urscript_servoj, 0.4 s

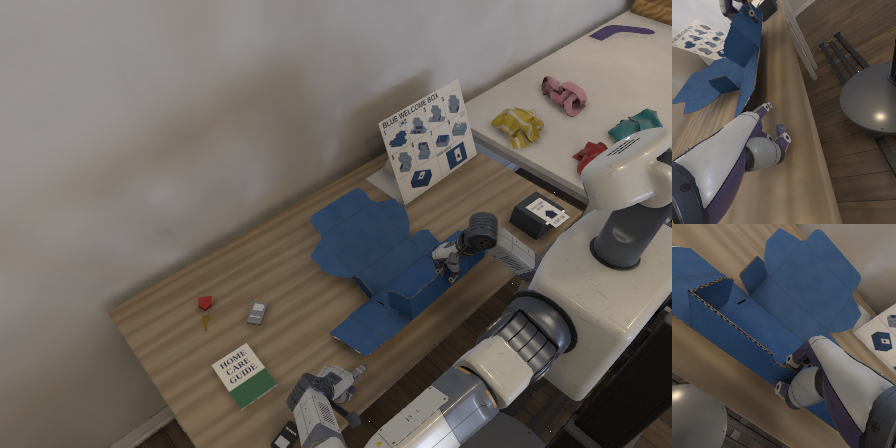R joints 9 9 -34 128 3 -111 32, 374 -68 92, -27 0 -96, 96 9 -27, 0, tips 16 36 123, 21 48 125, 4 48 123, -12 47 121, -27 48 109. L joints 16 81 -58 104 116 -36 -83, 345 356 -4, 0 0 -100, -27 96 0, 0, tips 32 -78 95, 27 -144 97, 5 -40 64, -10 -38 59, -22 -37 54. Torso joints 730. Base. Camera -38 720 1169, 52 -47 -72, -66 -75 1
servoj([0.1506, 0.1546, -0.5983, 2.2384, 0.0474, -1.9449, 0.5640]) # right
rq_move(255) # right
set_thumb([0.016, 0.036, 0.123]) # right
set_index([0.021, 0.048, 0.125]) # right
set_middle([0.004, 0.048, 0.123]) # right
set_ring([-0.012, 0.047, 0.121]) # right
set_little([-0.027, 0.048, 0.109]) # right
servoj([0.2789, 1.4206, -1.0050, 1.8191, 2.0297, -0.6324, -1.4433]) # left
rq_move(255) # left
set_thumb([0.032, -0.078, 0.095]) # left
set_index([0.027, -0.144, 0.097]) # left
set_middle([0.005, -0.040, 0.064]) # left
set_ring([-0.010, -0.038, 0.059]) # left
set_little([-0.022, -0.037, 0.054]) # left
set_torso([0.730])
set_base([0.000, 0.000, 0.0000])

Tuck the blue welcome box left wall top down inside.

servoj([0.1051, 0.2069, -0.6382, 2.2660, 0.0096, -1.8526, 0.5997]) # right
set_thumb([0.019, 0.063, 0.111]) # right
set_index([0.019, 0.032, 0.117]) # right
set_middle([0.005, 0.044, 0.120]) # right
set_ring([-0.011, 0.044, 0.119]) # right
servoj([0.3381, 1.3174, -0.9887, 1.7755, 1.9573, -0.6943, -1.3832]) # left
set_base([0.000, 0.000, -0.0001])
